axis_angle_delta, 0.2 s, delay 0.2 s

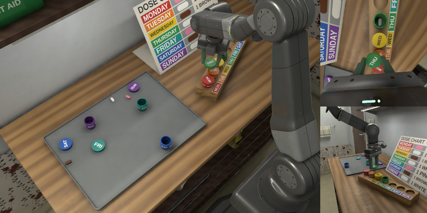R 557 -180 950, 0 1 -100, -90 -44 0, 46. Base. Camera 45 540 1856, 44 -39 -81, -68 -74 -2

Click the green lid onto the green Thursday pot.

position: 1.7 -9.1 -0.5; rotation: -0.05 0.01 -1.00 5.2; gripper: 3.6
base: 0.0 0.0 0.0
